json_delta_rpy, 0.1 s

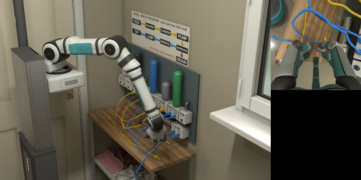R 465 -350 933, 40 52 -76, 87 -49 12, 37, tips 0 -26 146, 25 -8 147, 16 22 146, -16 22 146, -25 -9 147. Base. Camera -578 -1834 1956, 48 79 -38, 85 -52 -1

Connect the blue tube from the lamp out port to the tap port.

{"arm": {"position": {"x": -7.5, "y": -0.2, "z": 0.1}, "rotation": {"roll": -2.7, "pitch": 0.8, "yaw": 6.6}}}
